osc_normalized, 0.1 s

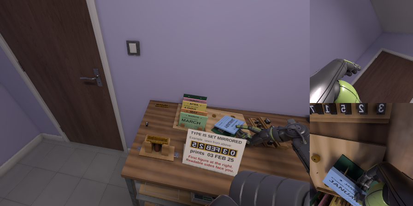R 238 -677 67, 98 13 -13, -13 -4 -99, 3, tips 15 37 124, 23 56 125, 6 54 125, -10 43 56, -22 41 51. L 340 377 493, 75 -65 12, -57 -73 -38, 96, tips 15 12 123, 21 -106 124, 4 -106 125, -13 -107 122, -28 -104 102. Base. Head -33 36. Camera 92 -49 574, 68 -44 -59, -54 -84 0

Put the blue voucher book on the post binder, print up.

[0.002, 0.000, -0.012, 0.000, 0.000, 0.000, 1.00, 0.000, 0.000, 0.000, 0.000, 0.000, 0.000, 0.000, 0.000, 0.000, 0.000, 0.000, 0.000, 0.000, 0.000, 0.000, 0.000, 0.000, 0.000, 0.000, 0.000, 0.000, -1.00, 0.000, 0.000, 0.000, 0.000, 0.000, 0.000, 0.000, 0.000, 0.000, 0.000, 0.000, 0.000, 0.000, 0.000, 0.000, 0.000, 0.000, 0.000, 0.000, 0.000]
